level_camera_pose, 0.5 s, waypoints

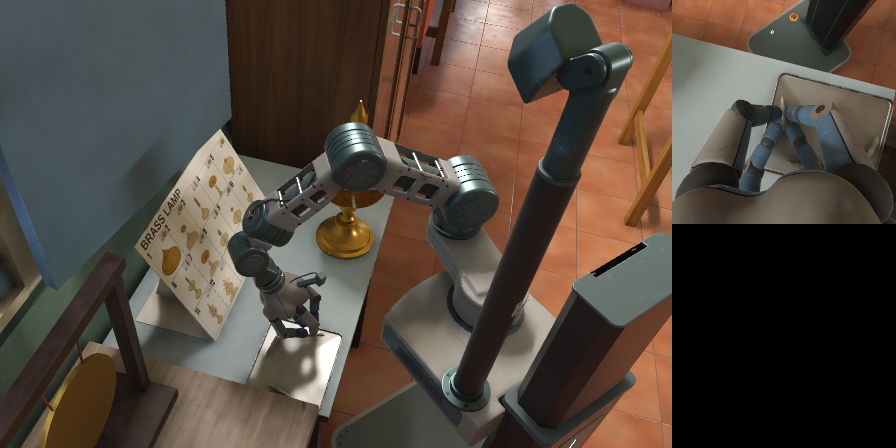R 21 1171 820, 47 88 0, -63 34 -70, 15, tips 0 -17 158, 17 0 158, 0 17 158, -17 0 157. Base. Camera 1217, 5 72 69, 100 -7 0
R505793455547588500437534430015t500500500i500500500m500500500r500500500 B500500500

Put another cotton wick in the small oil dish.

R505798455548588504445534424014t500499500
